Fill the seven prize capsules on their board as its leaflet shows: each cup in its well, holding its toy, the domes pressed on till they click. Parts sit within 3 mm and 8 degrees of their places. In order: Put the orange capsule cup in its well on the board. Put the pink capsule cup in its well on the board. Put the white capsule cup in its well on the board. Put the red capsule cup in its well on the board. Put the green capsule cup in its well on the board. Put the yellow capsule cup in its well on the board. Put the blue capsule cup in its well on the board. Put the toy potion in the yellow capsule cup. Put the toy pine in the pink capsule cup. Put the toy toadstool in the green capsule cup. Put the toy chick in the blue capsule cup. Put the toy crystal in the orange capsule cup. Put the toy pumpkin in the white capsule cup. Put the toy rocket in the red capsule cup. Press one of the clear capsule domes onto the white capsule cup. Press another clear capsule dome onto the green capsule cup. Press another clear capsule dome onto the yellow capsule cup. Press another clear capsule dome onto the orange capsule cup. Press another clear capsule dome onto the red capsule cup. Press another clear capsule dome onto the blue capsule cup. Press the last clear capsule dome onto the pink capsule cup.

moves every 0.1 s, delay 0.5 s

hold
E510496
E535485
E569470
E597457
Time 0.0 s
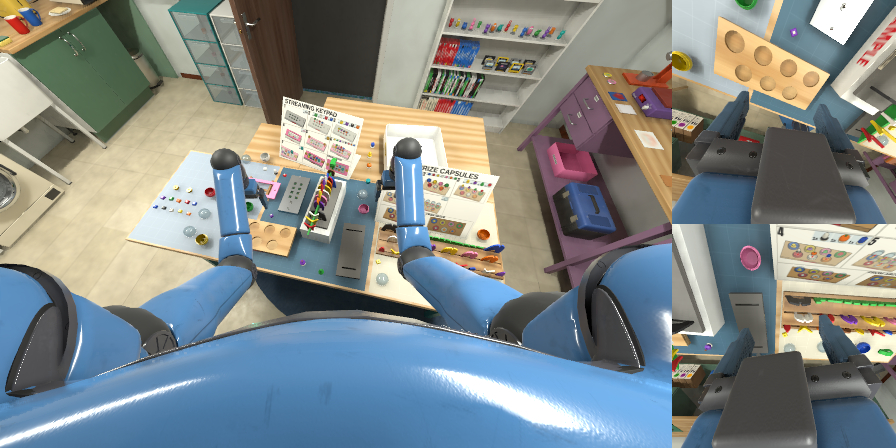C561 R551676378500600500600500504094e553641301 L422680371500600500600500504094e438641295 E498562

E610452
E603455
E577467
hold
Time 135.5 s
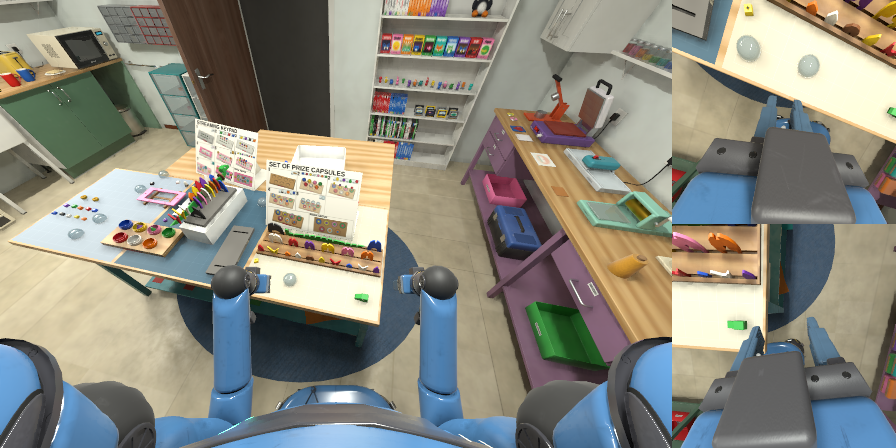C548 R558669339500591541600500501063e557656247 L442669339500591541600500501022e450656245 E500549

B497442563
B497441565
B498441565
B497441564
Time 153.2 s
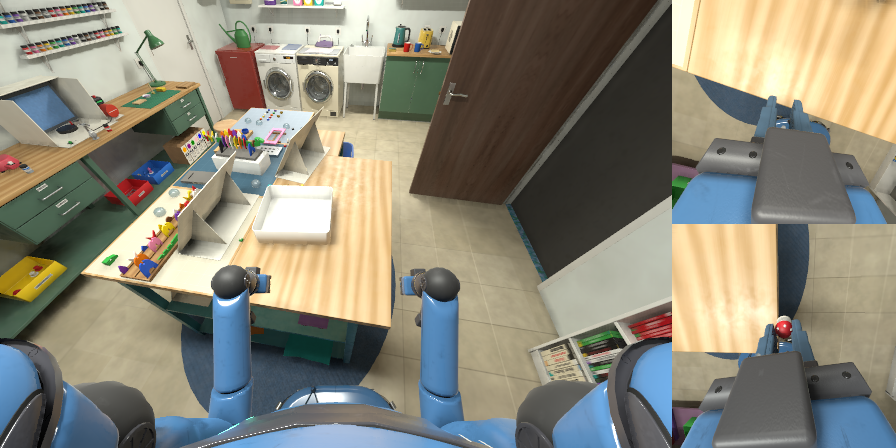C548 R558669338499591541600500500024e552656245 L442669339499591541600500501022e445656246 E500549

B499491500
hold
B500496502
B501491505
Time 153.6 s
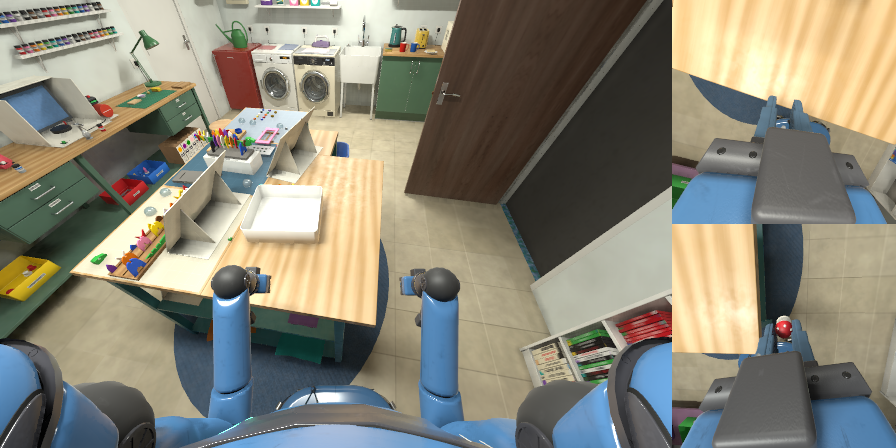C548 R558669338499591541600501500024e553656245 L442669339499591541600500501022e446656246 E500549

B501484510
B502478514
B502471517
B503465520
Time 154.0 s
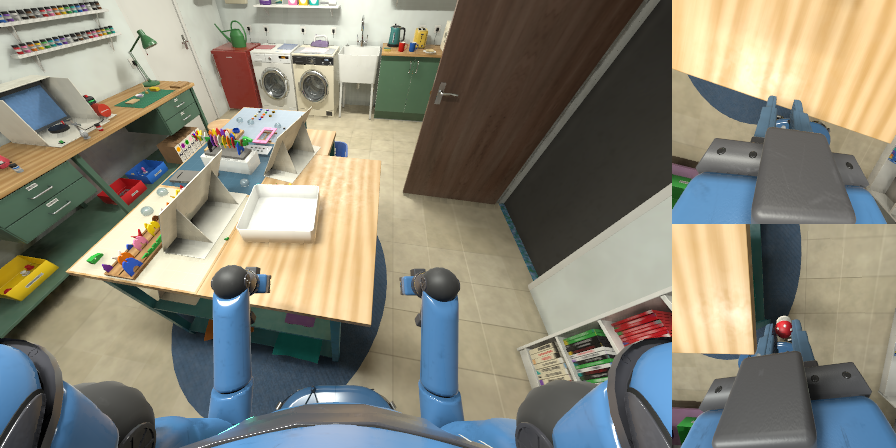C548 R558669338499591541600501500024e554656245 L442669339499591541600500501022e447656246 E500549

B503460524
B504455528
B505450530
B505447532
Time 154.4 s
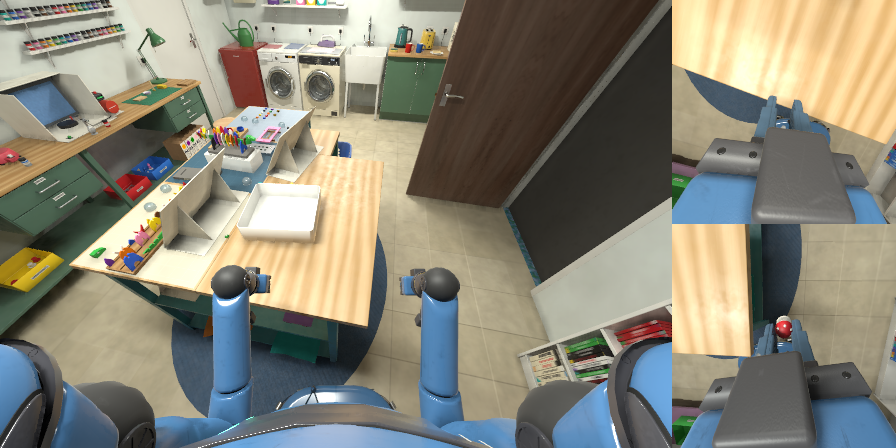C548 R558669338500591541600500500024e554656244 L443669339500591541600500501022e447656246 E500549

B505444534
B506440536
B506438537
B506438538
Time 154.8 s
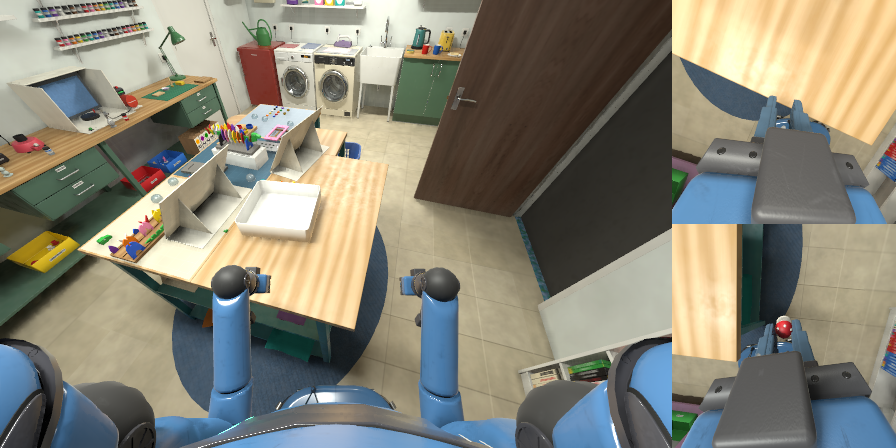C548 R559669338500591541600500500024e553656244 L443669339500591541600500501022e446656247 E500549

B506438538
B507438537
B506439537
B506442536
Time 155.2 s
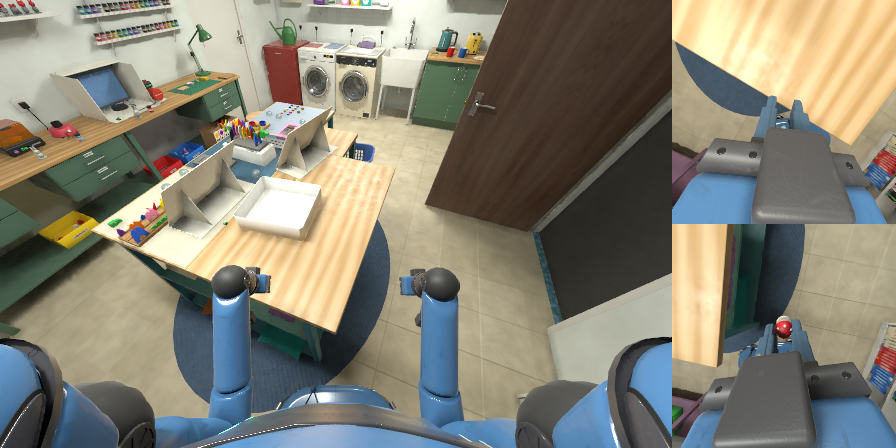C548 R558669338500591541600500500024e552656244 L442669339500591541600500501022e444656247 E500549

B505444534
B505448531
B504452529
B504456527
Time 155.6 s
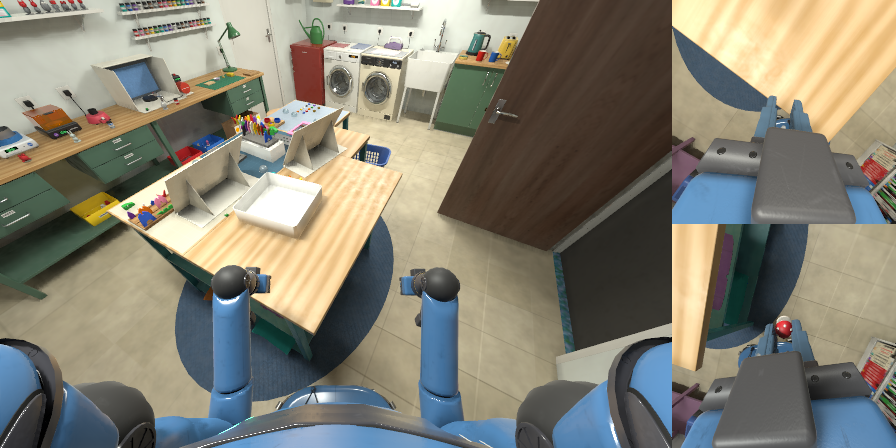C548 R558669338500591541600500500024e552656244 L442669339500591541600500501022e444656247 E500549

B503461524
B503467520
B502473516
B502479513
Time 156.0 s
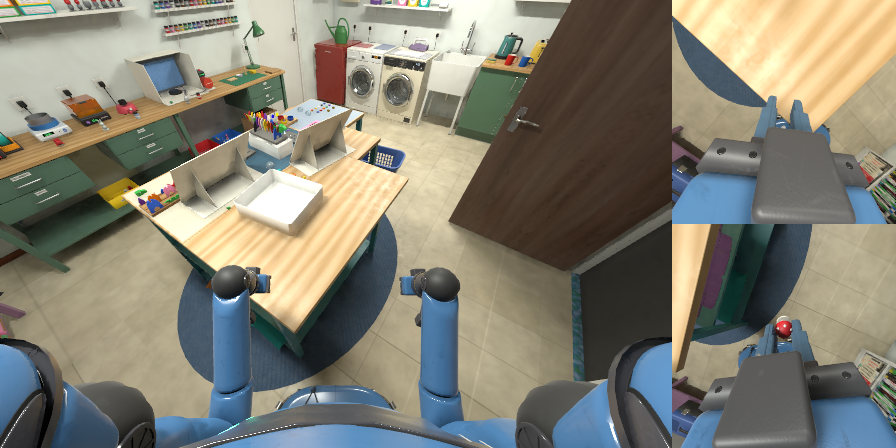C548 R558669338499591541600501500024e552656244 L442669339499591541600500501022e444656247 E500549

B501485509
B501492505
B502495501
B506489500
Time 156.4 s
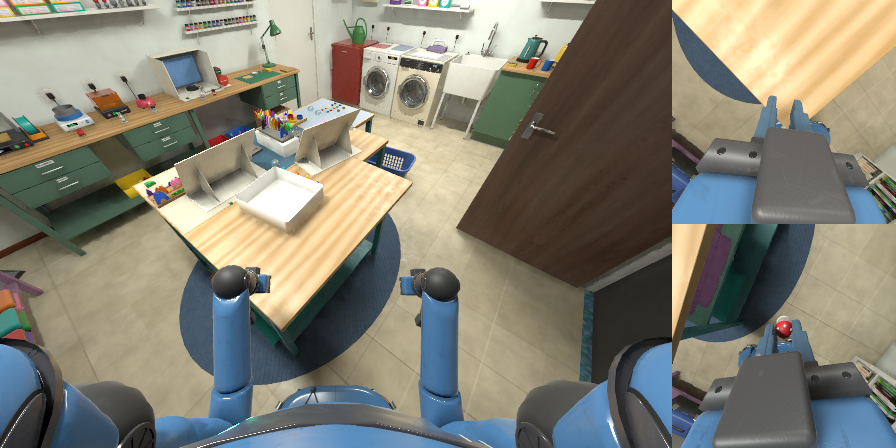C548 R558669338499591541600501500024e553656244 L442669339499591541600500501022e445656246 E500549

B513477500
B520466500
B526457499
B529451499
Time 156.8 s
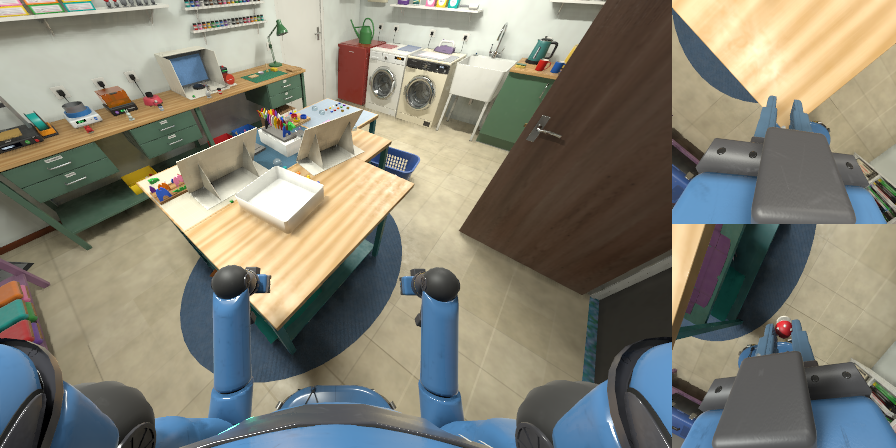C548 R558669338499591541600501500024e554656245 L442669339499591541600500501022e447656246 E500549

B531448500
B530449500
B528453500
B524460500
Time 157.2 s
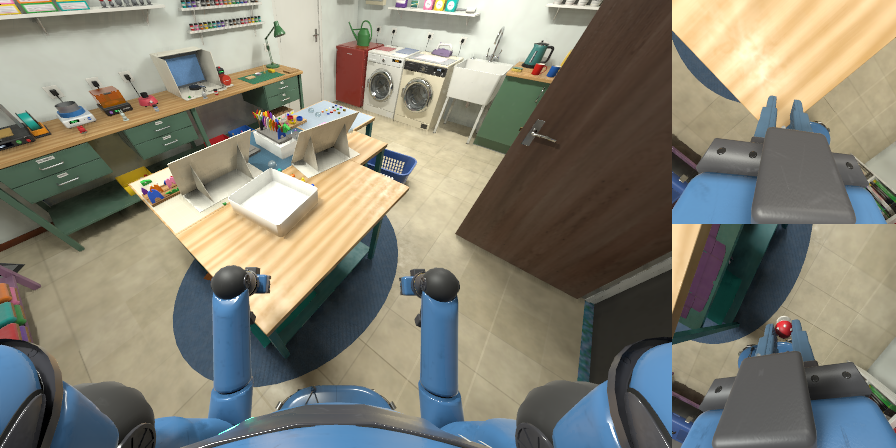C548 R559669338500591541600500500024e554656244 L443669339500591541600500501022e447656246 E500549

B519468500
B513479500
B506491500
B503497498
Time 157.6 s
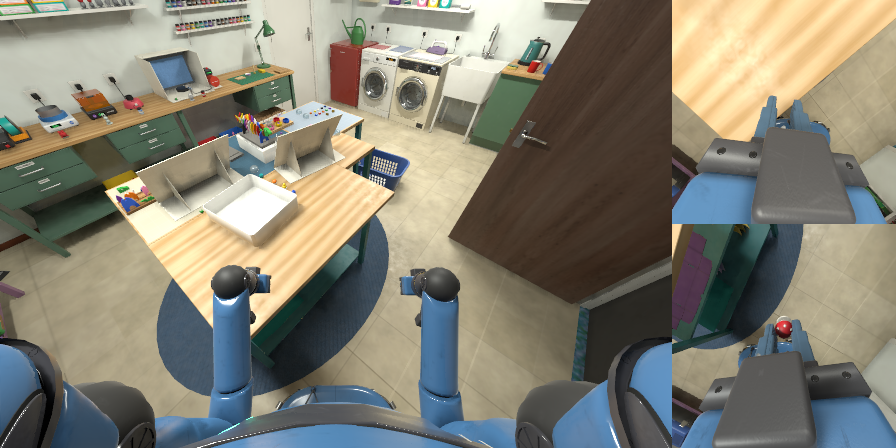C549 R558669338499591541600501500024e552656243 L442669339499591541600500501022e444656244 E500549

B507497494
B513493489
B519490485
B524486480
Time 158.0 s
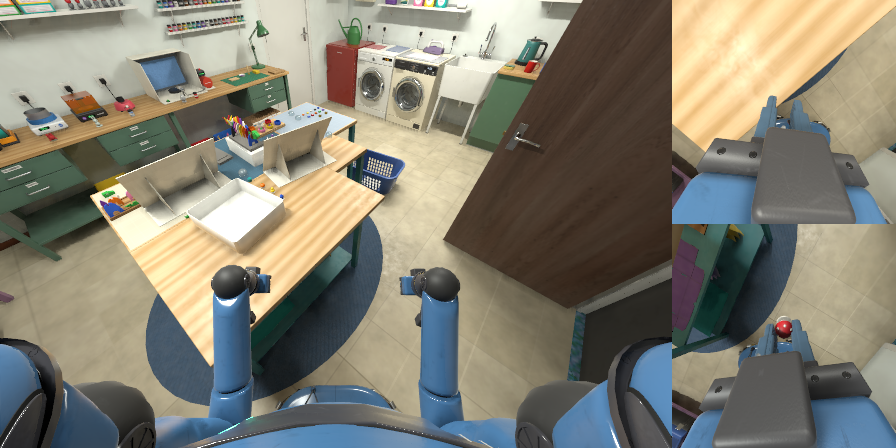C549 R557670337499591541600501500024e552656244 L441669338499591541600501501022e445656245 E500549

B529483477
B532481474
B535480471
B537479469
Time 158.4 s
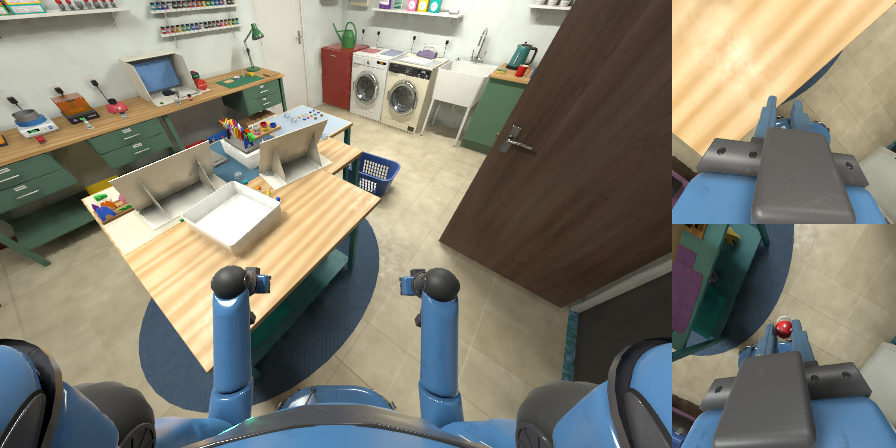C548 R559668339500591542600500500024e556656246 L443669340500591542600500501022e449656247 E500549

B539478468
B539478467
B539477467
B539478468
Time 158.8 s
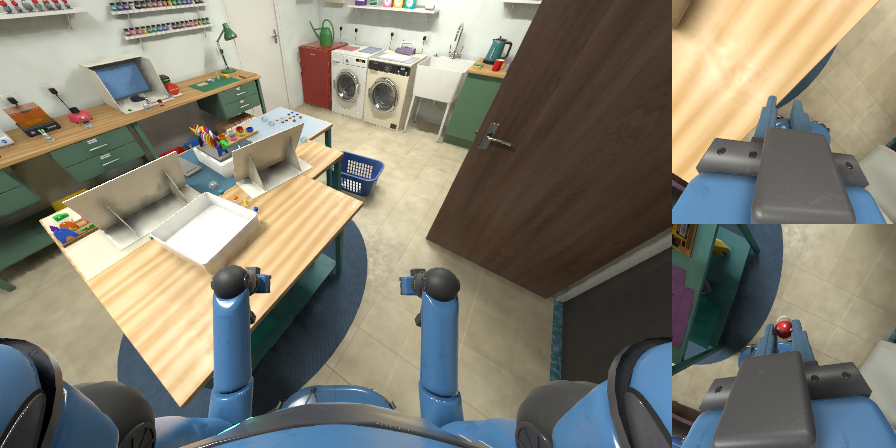C548 R558669338500591541600500500024e553656243 L442669339500591541600500501022e446656243 E500549

B537479469
B534481471
B530482475
B526485478
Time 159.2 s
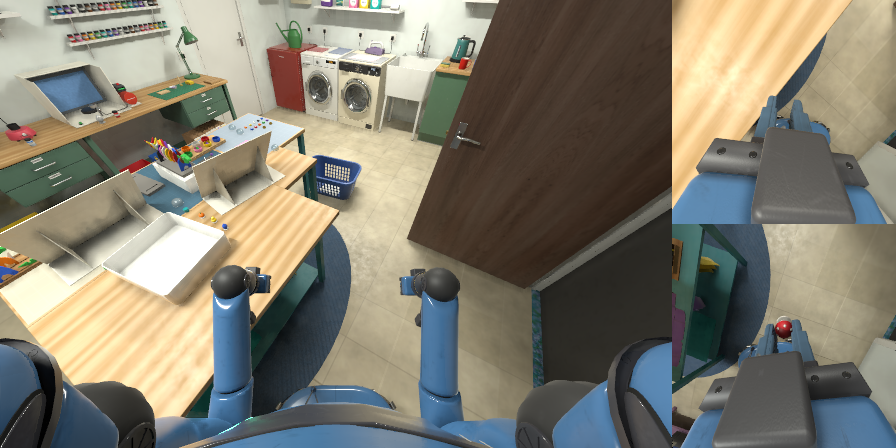C548 R558669338500591541600500500024e553656243 L442669339500591541600500501022e446656243 E500549

B522488481
B517491486
B512493491
B506497495
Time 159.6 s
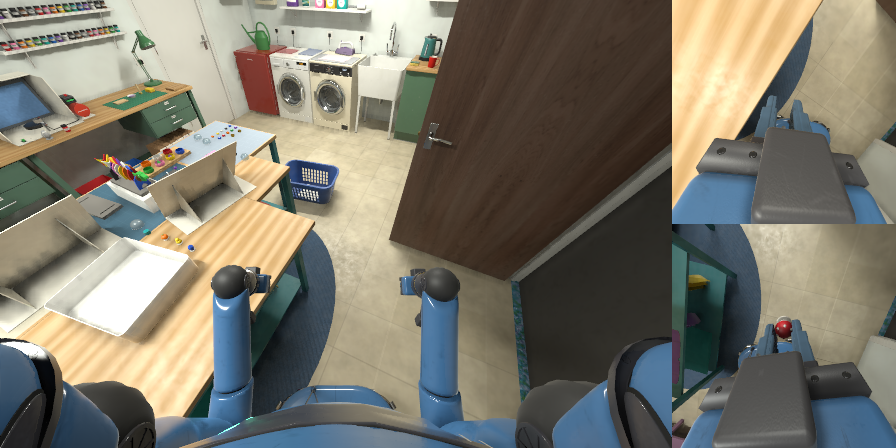C548 R558669338499591541600500500024e555656244 L442669339500591541600500501022e447656246 E500549

hold
hold
hold
hold
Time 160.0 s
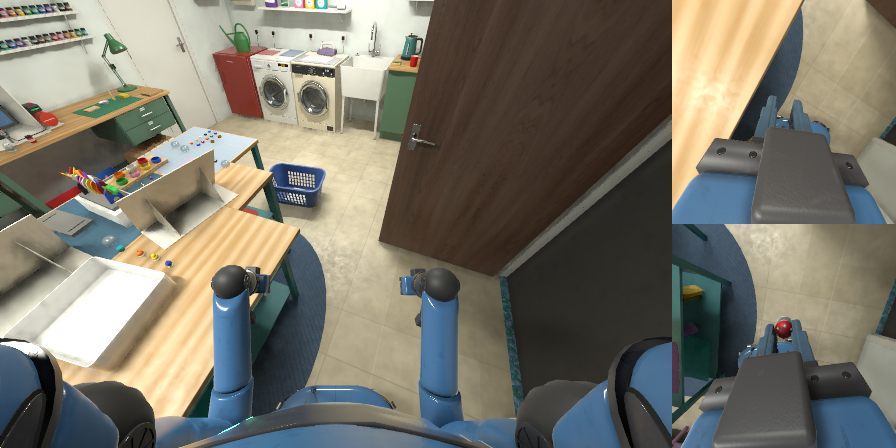C549 R558669338499591541600501500024e554656244 L442669339499591541600500501022e447656245 E500549

hold
hold
hold
hold
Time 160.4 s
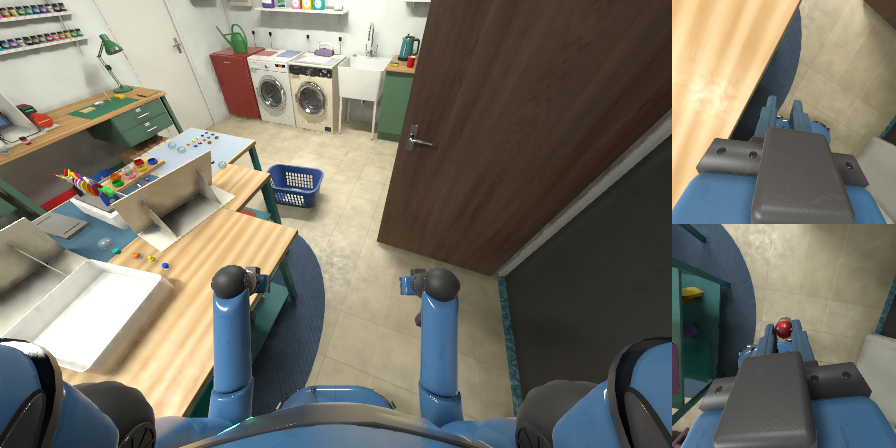C548 R558669338500591541600500500024e555656245 L442669339500591541600500501022e448656247 E500549

hold
B502501498
B507503492
B514505484
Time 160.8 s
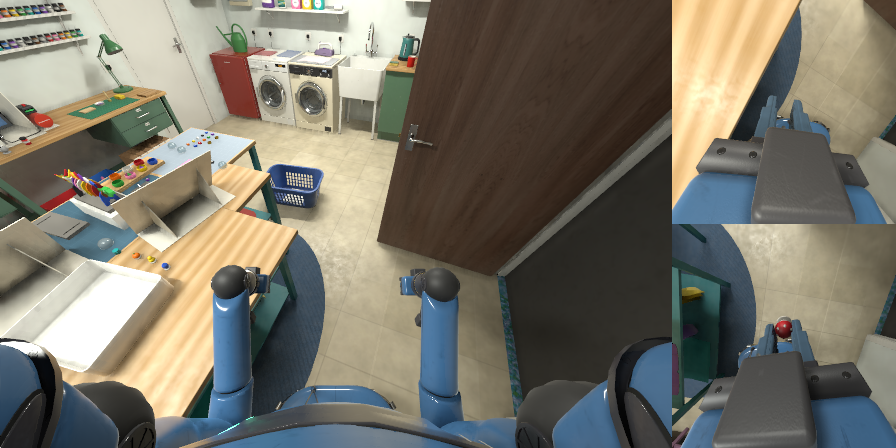C548 R558669338500591541600500500024e555656245 L442669339500591541600500501022e447656246 E500549

B521507477
B527510471
B532511465
B536512461
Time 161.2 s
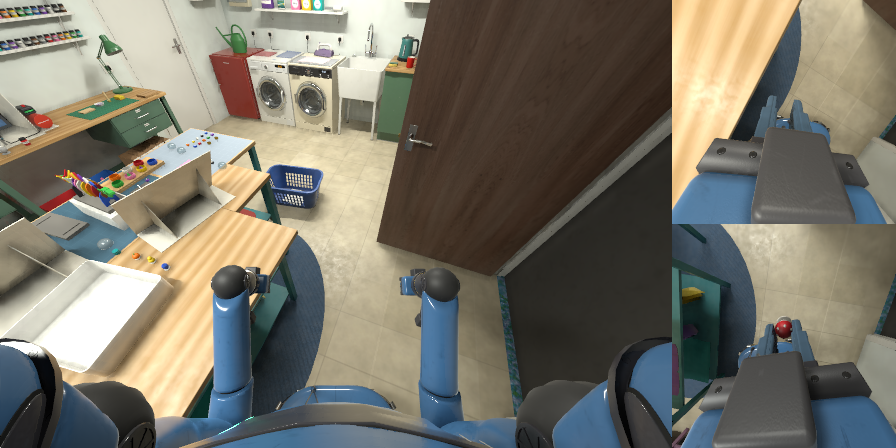C548 R558669338500591541600500500024e555656245 L442669339500591541600500501022e447656246 E500549

B538513459
B539513457
B538513457
B537513459
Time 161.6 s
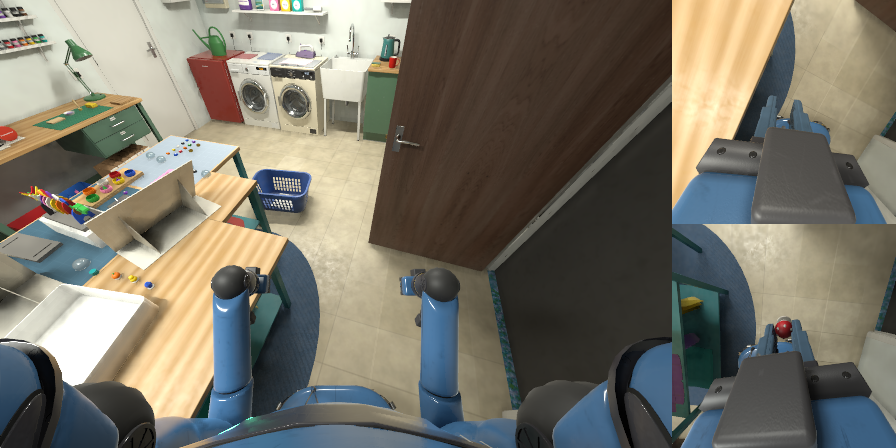C548 R558669338500591541600500500024e555656244 L442669339500591541600500501022e448656244 E500549

B533512464
B529510468
B523508474
B517506481
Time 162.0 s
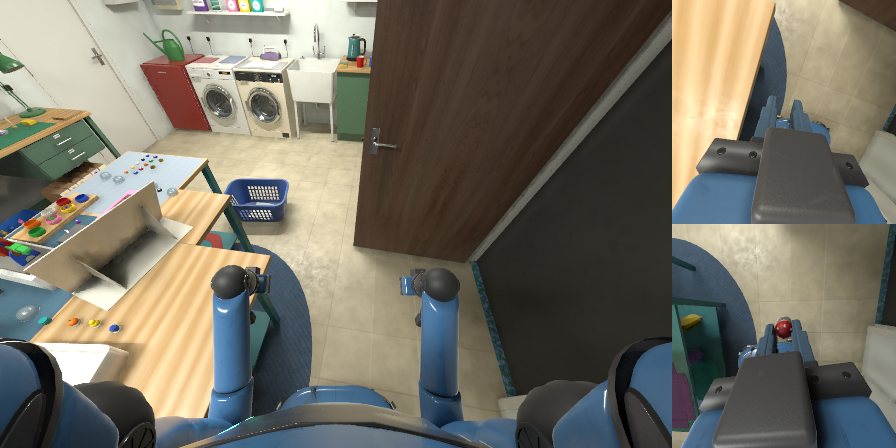C548 R558669338500591541600500500024e556656244 L442669339500591541600500501022e448656243 E500549

B510503489
hold
hold
hold
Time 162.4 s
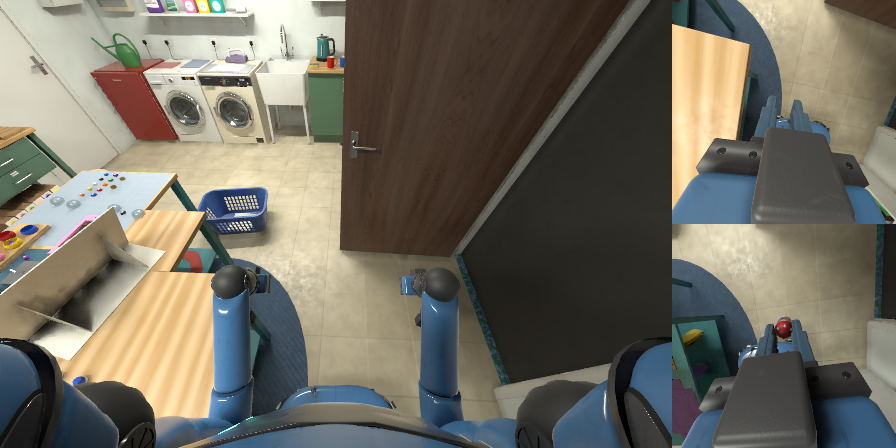C549 R558669338500591541600500500024e556656243 L442669339500591541600500501022e448656244 E500549

hold
hold
hold
hold
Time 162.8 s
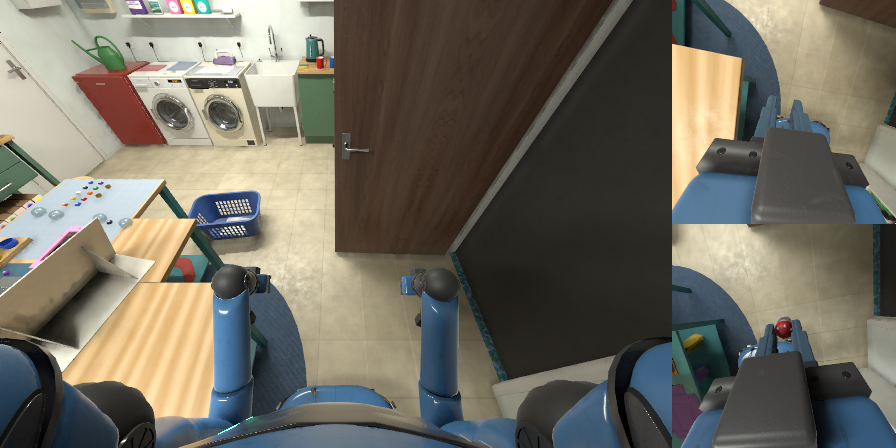C549 R558669338500591541600500500024e555656244 L442669339500591541600500501022e447656246 E500549

hold
hold
L488501499500495500500
L475502500499489499503
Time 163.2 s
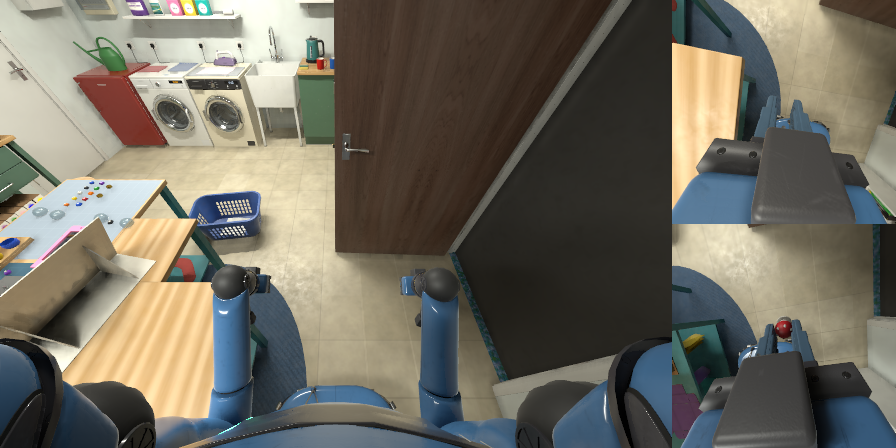C548 R558669338500591541600500500024e555656245 L442669339500591541600500501022e447656246 E500549

L466503501498484498500
L461503501498482498505
L459504500498482499500
L459503499498482499500
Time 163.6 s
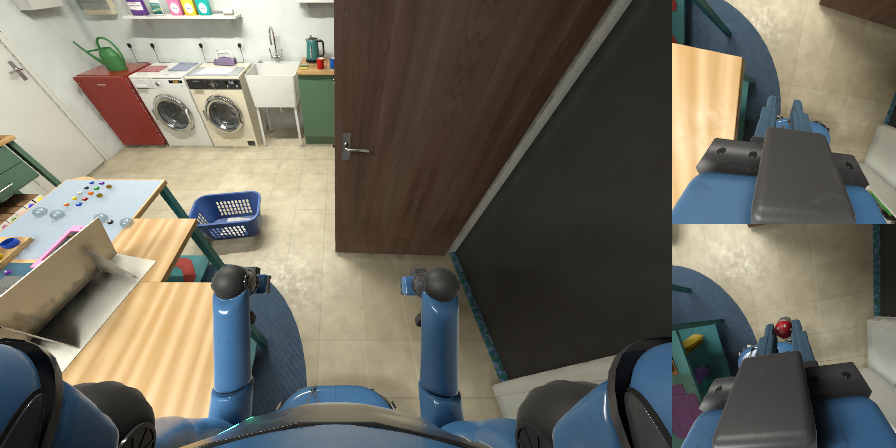C548 R558669338500591541600500500024e555656245 L442669339499591541600500502022e447656246 E500549

L458503499499482499500
L457503500499482499503
L456504500499482499500
L455504500498482499500
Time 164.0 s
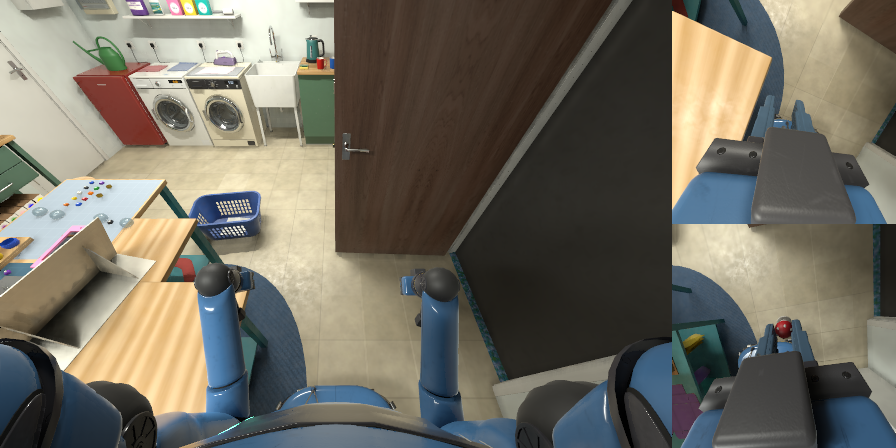C548 R558669338500591541600500500024e555656245 L426670339492592538597498525027e447656249 E500549

L454504500498482498500
L453503500499481498504
L452503498499481499500
L452504496499482499500
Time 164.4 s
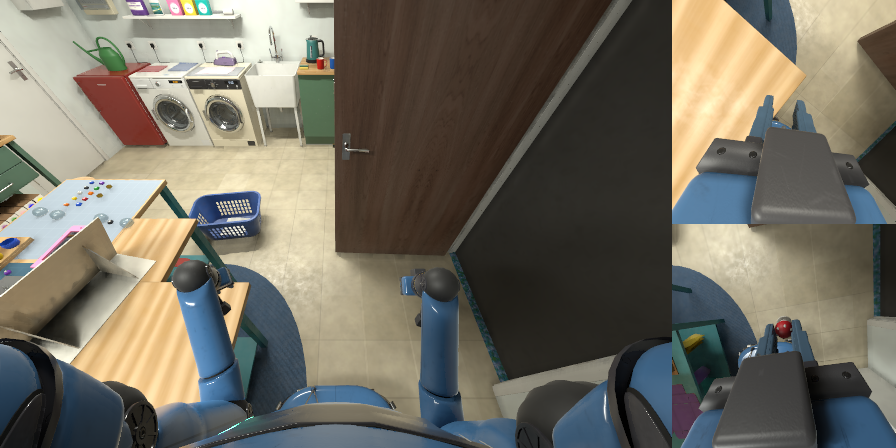C548 R558669338500591541600500500024e555656245 L407672339485593533586496551030e445656255 E500549

L452503493499482499500
L453503489499482499504
L454503484499482498500
L456502479499482498500
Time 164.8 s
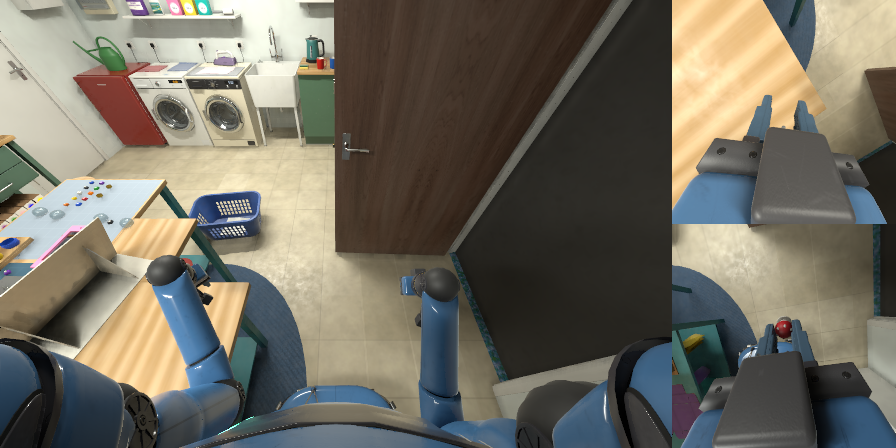C548 R558669338500591541600500500024e555656245 L390674339480594526571495570034e439655263 E500549

L459501474499482499500
L462501471499482499504
L464501468499482499500
L465500467499482499500
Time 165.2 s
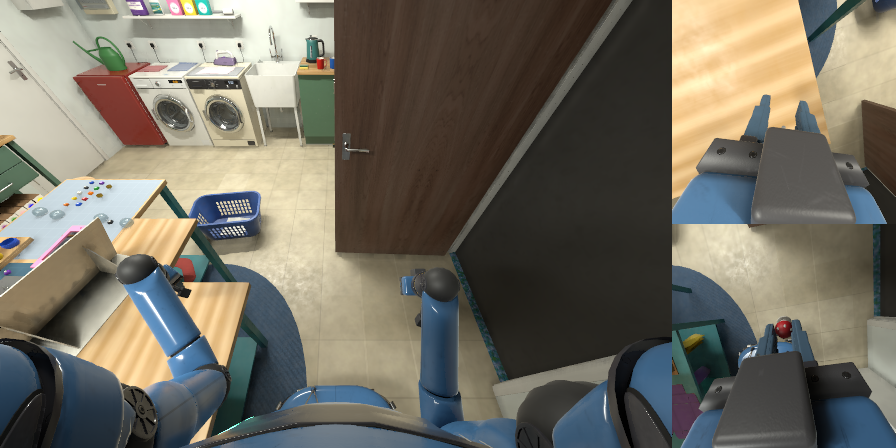C548 R558669338500591541600500500024e555656245 L366676335476595518546495589038e430652269 E500549

L466500465500482499500
L466500465500482499504
L466501464499482498500
L464500464499482499500
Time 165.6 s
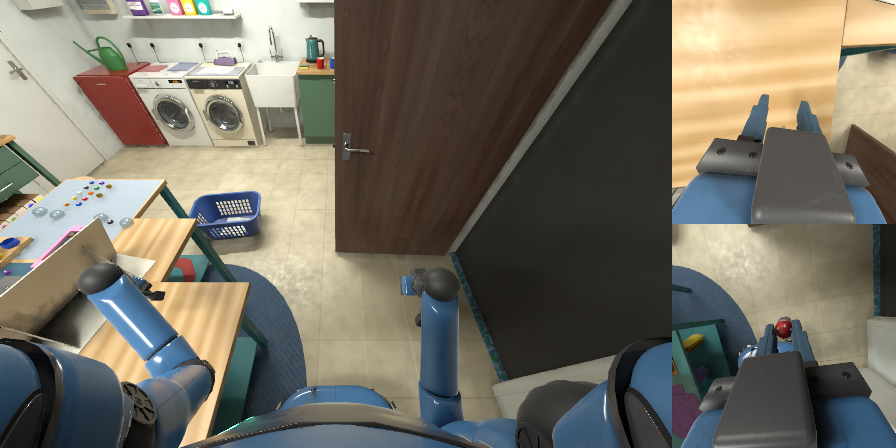C548 R558669338500591541600500500024e555656245 L350676325475596511523495597042e421650271 E500549

L464500463499482499500
L464501463499482499500
L464501463499482499500
L464501463500483499500
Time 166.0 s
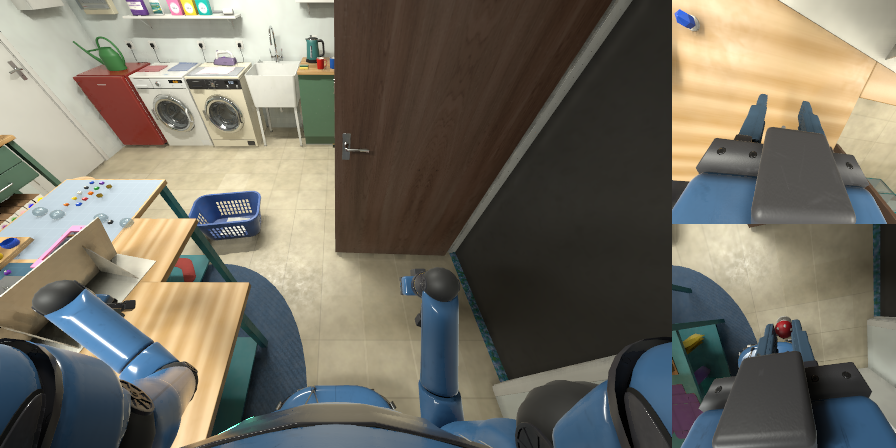C548 R558669338500591541600500500024e555656245 L333677308476597503492495600046e414647269 E500549

L464501463500483499500
L464502463499483499500
L465507464499485499500
L469512468499486499500
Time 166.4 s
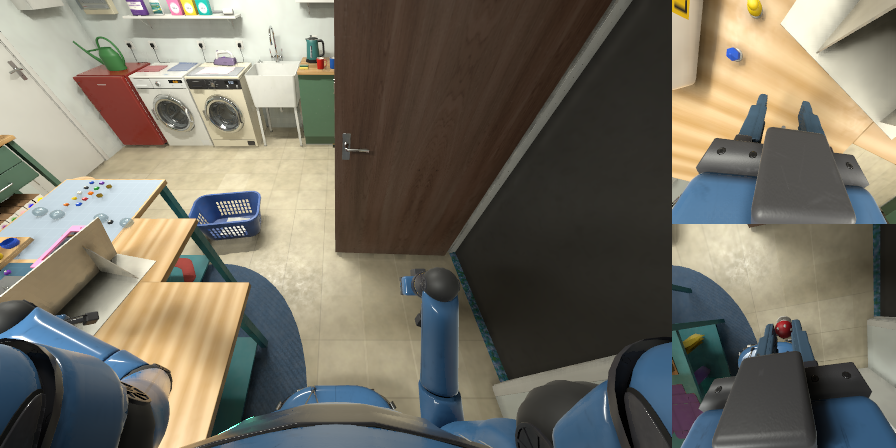C548 R558669338500591541600500500024e555656245 L317677291479598495465497594046e403643267 E500549

L479515478499490500500
L489515489500494500500
L496510497500497500500
hold
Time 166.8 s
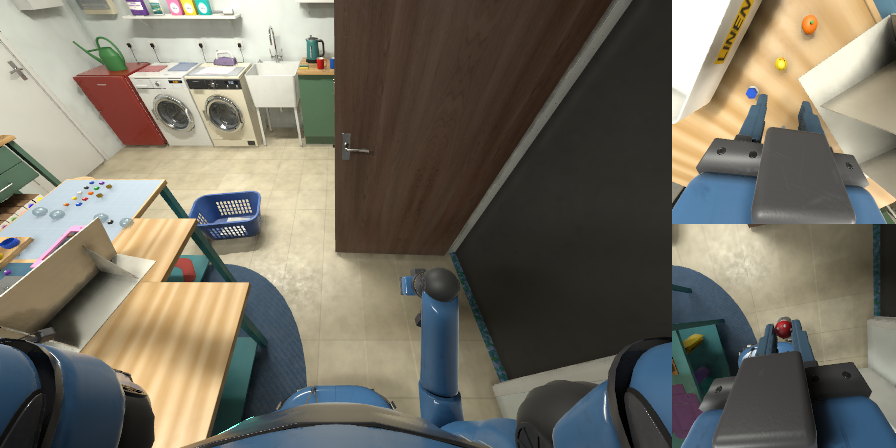C548 R558669338499591541600500500024e555656245 L301679275483598489442499581046e390634264 E500549

hold
L501500500
L500500500500502500500
L500500500500508500500
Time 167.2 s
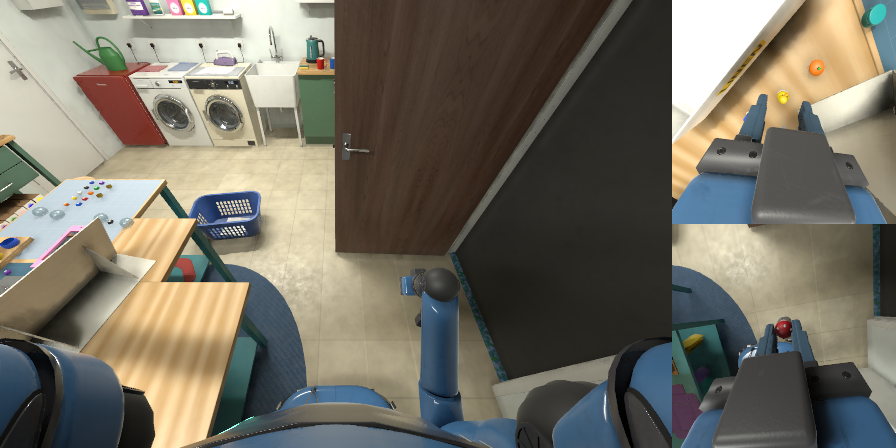C548 R558669338500591541600500500024e555656245 L293685266486598487431500572046e380626261 E500549

L500500501501515500500
L500500501501518499500
L500500500500519499500
L500500501500519500500
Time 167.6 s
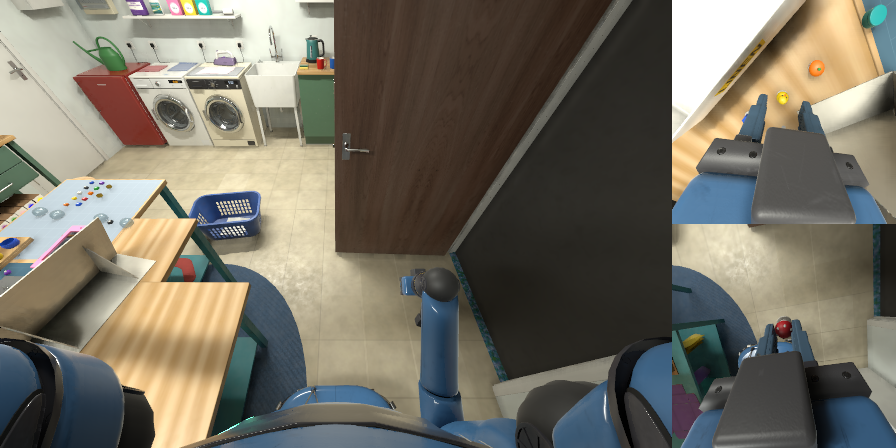C548 R558669338500591541600500500024e555656245 L293685266486598486431500573046e380625261 E500549

L500500501500519500500
L500500501500518500500
L500499501501518500500
L500499501500519501500
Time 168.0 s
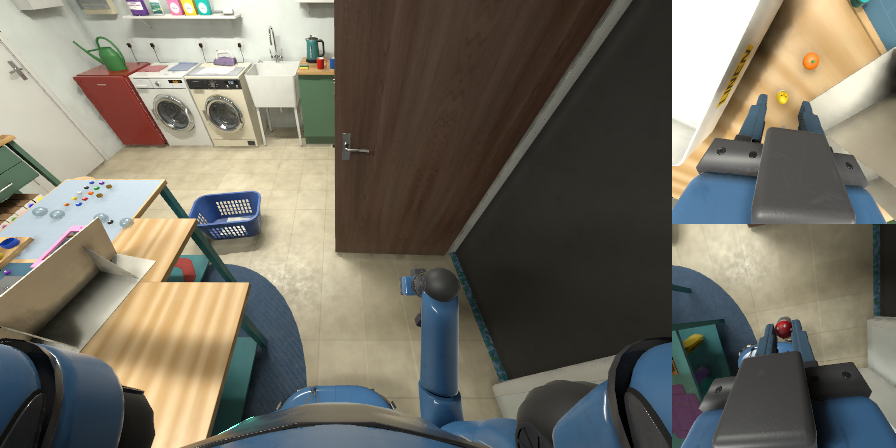C548 R558669338500591541600500500024e555656245 L293685267484598490446500584046e381627260 E500549

L500500500500519501500
L500500500500518501500
L500500501500517501500
L500500501500511501500
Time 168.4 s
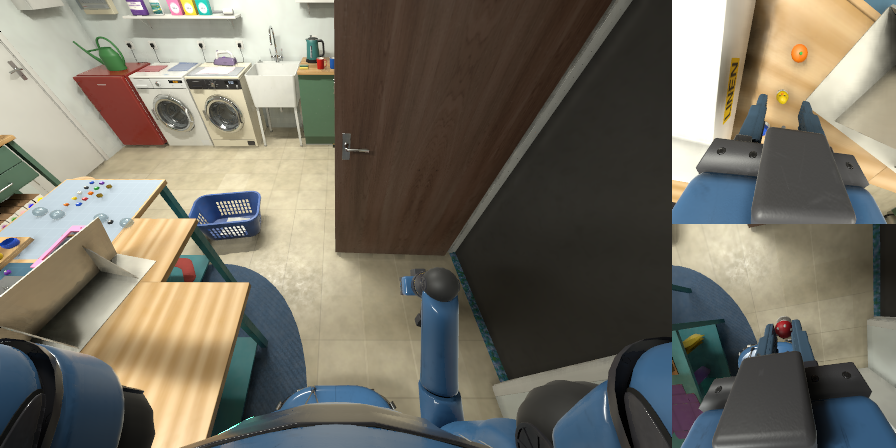C548 R558669338500591541600500500024e555656245 L293686267482598496476500597046e382628259 E500549

hold
hold
L500500500500507500500
L500500501500515500500
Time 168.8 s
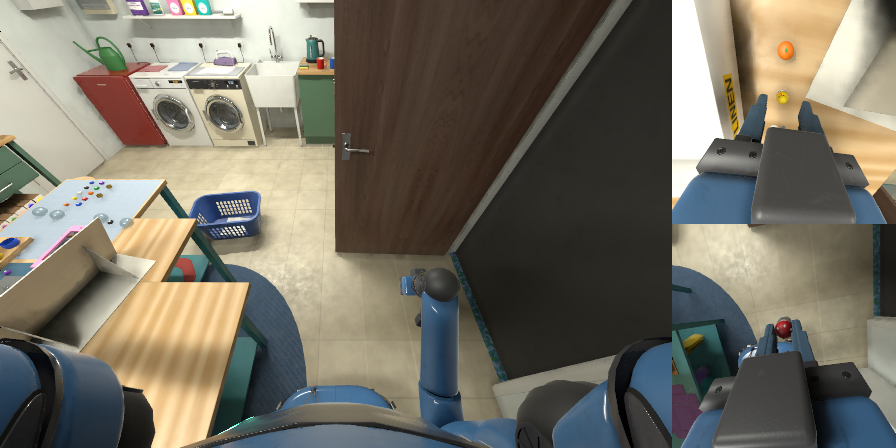C548 R558669338500591541600500500024e555656245 L293685268480598501504500600046e383630257 E500549

L500499501500517500500
L500499500500517500500
L500500500500518500500
L500500500500518500500
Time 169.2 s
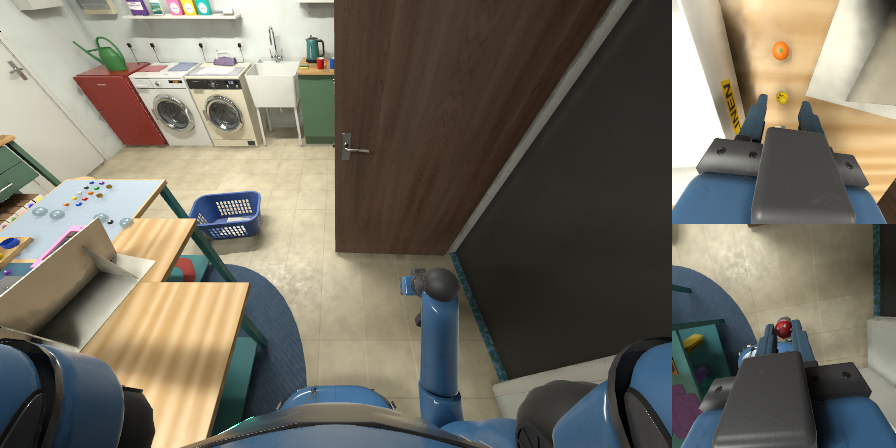C548 R558669338500591541600500500024e555656245 L293686268480598503512500599046e384630257 E500549

L500499501500518500500
L501499501499518500500
L501500501500517500500
L501500500500517499500
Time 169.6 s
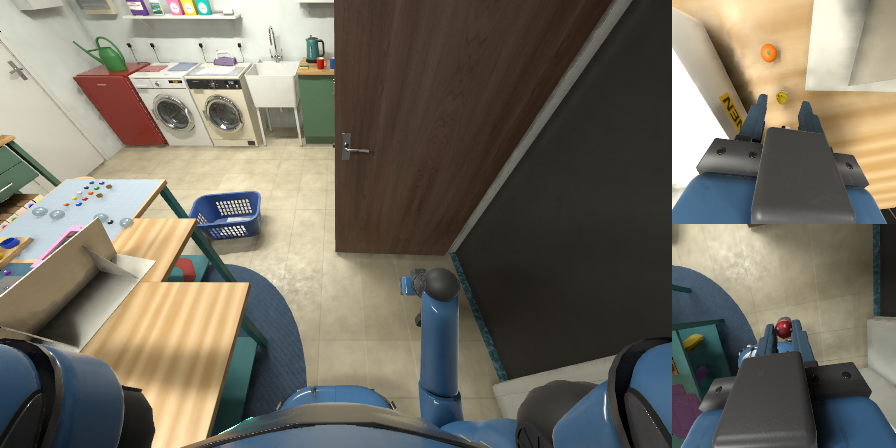C548 R558669338500591541600500500024e555656245 L293685268481598508537500593046e383630256 E500549

L500500500500518499500
L500499501500518500500
L501500500500517500500
L501500500500517500500
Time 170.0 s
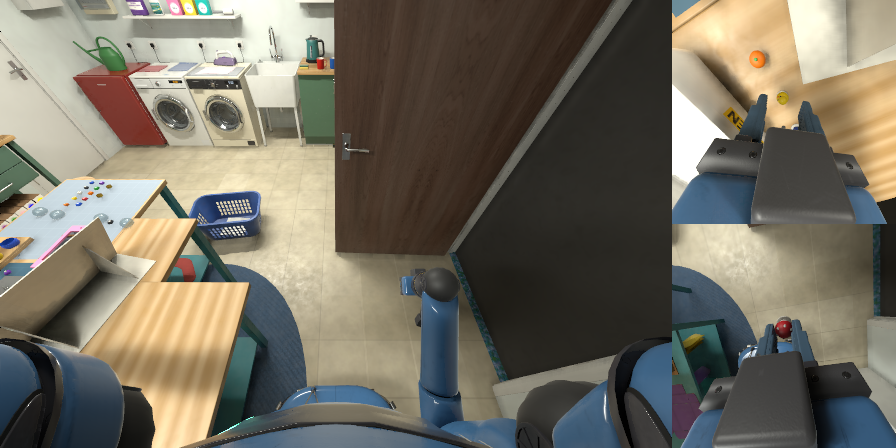C548 R558669338500591541600500500024e555656245 L293685268484598512562500579046e382629255 E500549

L500499500500518500500
L501499500500516500500
L501499500500510500500
hold
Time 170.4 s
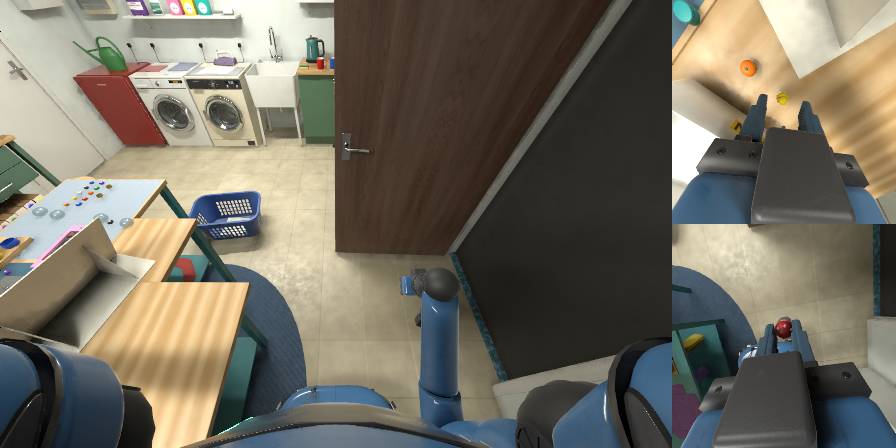C548 R558669338500591541600500500024e555656245 L293685269488598516580500559046e380626254 E500549

hold
L500500500
L500500500500498500497
L499501500500492500496
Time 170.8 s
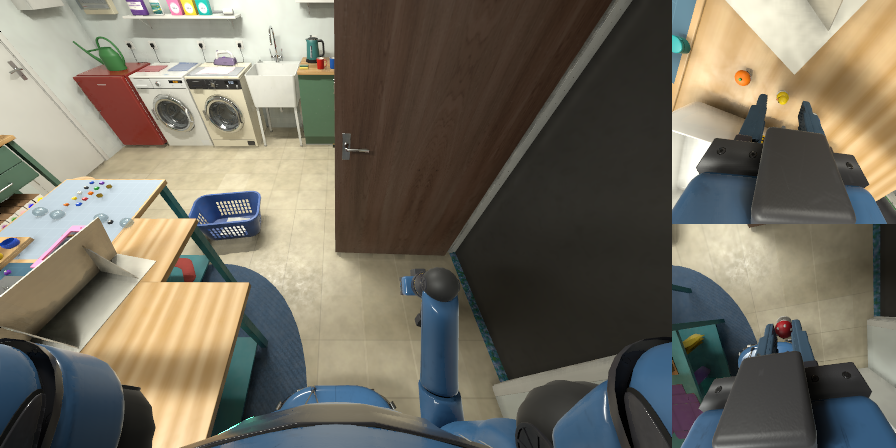C548 R558669338500591541600500500024e555656245 L293685269493598518592500538046e377623253 E500549

L499503499500486500500
L499503499500482500500
L500502500500481500497
L500503500500482500500
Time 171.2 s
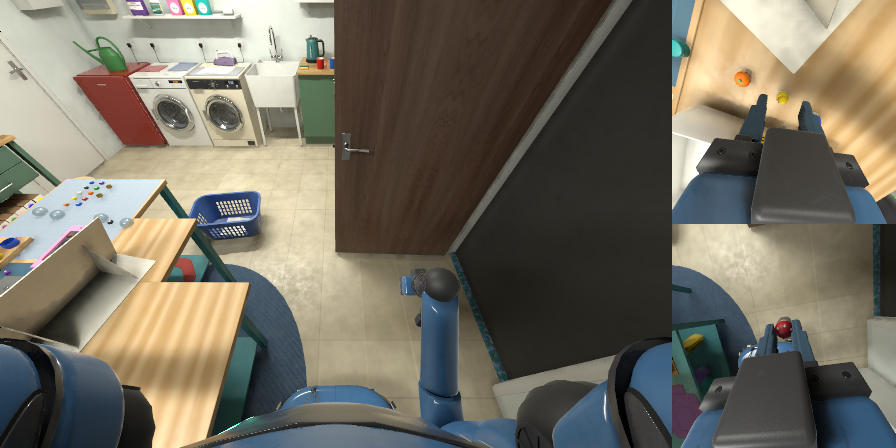C548 R558669338500591541600500500024e555656245 L293685269493598518593500537046e377623253 E500549

L500503499500482501497
L499502499500482501500
L499503500500482500500
L499503500500482500500
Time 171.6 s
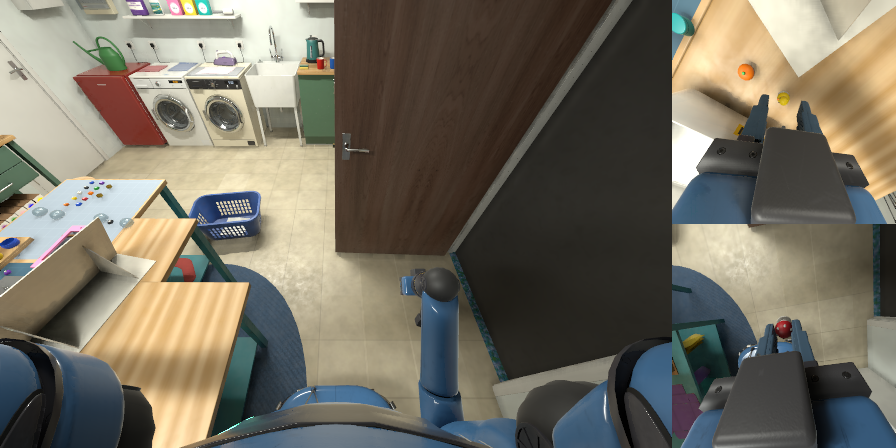C548 R558669338500591541600500500024e555656245 L293686268490598517584500554042e378625254 E500549

L500503499500482500497
L500502499500482500496
L500502499500482500500
L500503499500482500500
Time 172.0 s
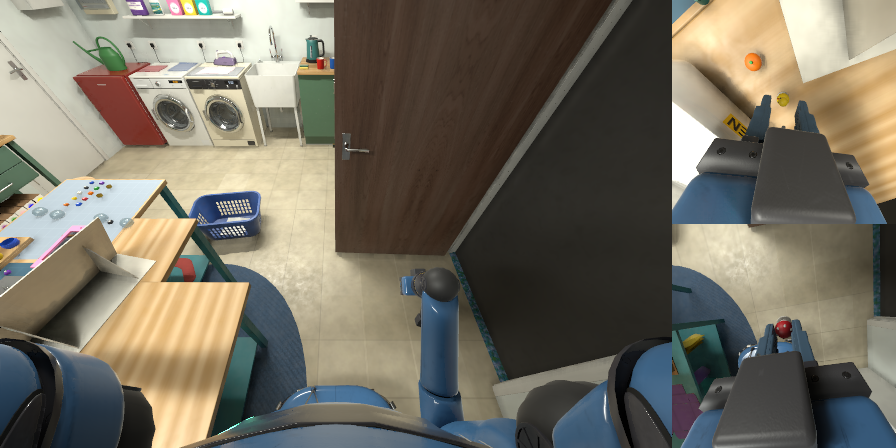C548 R558669338500591541600500500024e555656245 L292688268484598513564500577036e381628254 E500549

L500504499500482500497
L500506499500485500500
L500509499500490500500
L500513500500495500500
